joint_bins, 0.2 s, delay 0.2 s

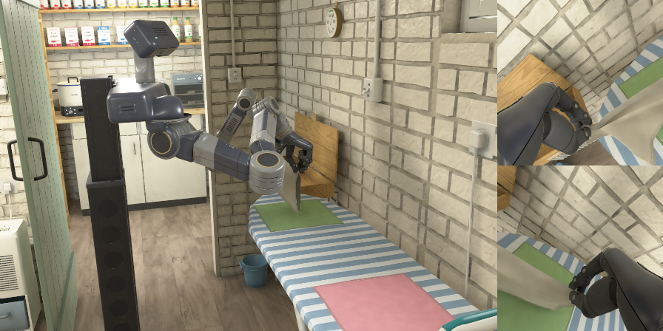R joints 34 77 -69 108 48 -98 60, 504 -110 221, 0 0 -100, 100 -1 0, 0, tips 17 33 123, 24 46 124, 7 47 122, -10 43 56, -22 42 51. L joints 17 52 -36 108 20 -114 30, 504 132 220, -1 0 -100, -100 0 1, 0, tips 16 -31 123, 24 -44 123, 6 -43 123, -10 -43 56, -22 -41 51. Torso joints 568. Base. Camera -6 -1543 651, 22 94 -26, 97 -24 -3

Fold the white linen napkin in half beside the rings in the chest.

128 128 128 128 128 128 128 0 128 128 128 128 128 128 128 128 128 128 128 128 128 128 128 128 128 128 128 128 128 128 0 128 128 128 128 128 128 128 128 128 128 128 128 128 128 128 128 128 178 128
